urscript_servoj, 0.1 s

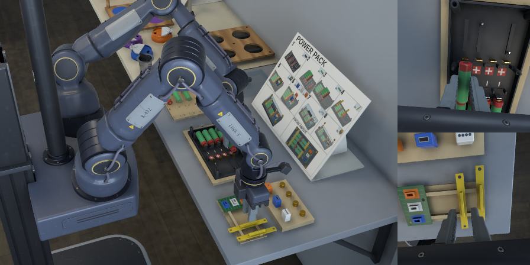R joints 5 30 -22 109 -13 35 -12, 406 -359 67, 0 0 -100, -2 -100 0, 22. L joints -15 64 20 81 -46 56 -33, 493 -43 42, 0 0 -100, -100 2 0, 17. Torso joints 526. Base. Camera -120 -1261 1169, 30 72 -63, 93 -37 2
servoj([0.0947, 0.5242, -0.3803, 1.9053, -0.2299, 0.6087, -0.2171]) # right
rq_move(205) # right
servoj([-0.2597, 1.1234, 0.3529, 1.4133, -0.7954, 0.9722, -0.5734]) # left
rq_move(215) # left
set_torso([0.526])
set_base([0.000, 0.000, 0.0000])

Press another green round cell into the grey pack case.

servoj([0.0956, 0.5241, -0.3798, 1.9051, -0.2294, 0.6088, -0.2180]) # right
servoj([-0.2574, 1.1245, 0.3509, 1.4173, -0.7985, 0.9652, -0.5723]) # left
rq_move(255) # left
set_base([0.000, 0.000, -0.0004])
